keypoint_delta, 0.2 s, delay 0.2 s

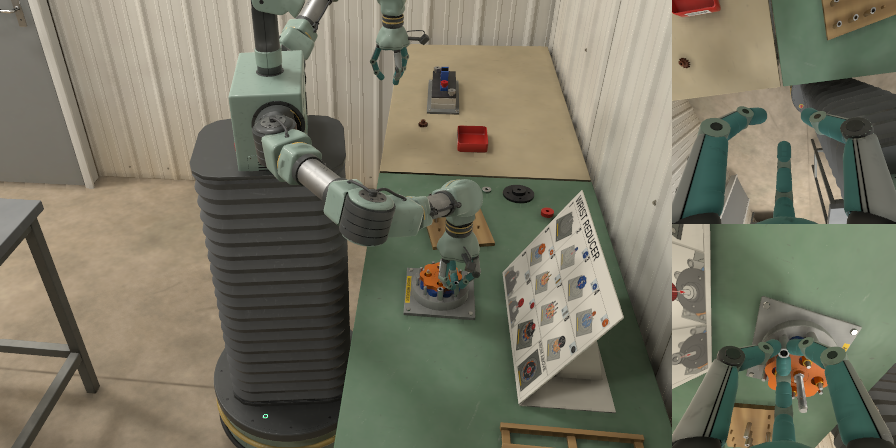R 248 1025 1165, 3 100 -2, -93 4 37, 8, tips 0 -12 146, 11 6 146, -11 6 146. L 136 769 1786, 0 100 0, 25 0 -97, 45, tips 0 31 147, 27 -15 147, -27 -15 147. Base. Camera 1965, -2 59 81, 100 4 0

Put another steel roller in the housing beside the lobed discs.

R504505498485501507500499501t500510495i488492492m513493492 L500500500499500504501500496t500500500i500500500m500501500 B500500500
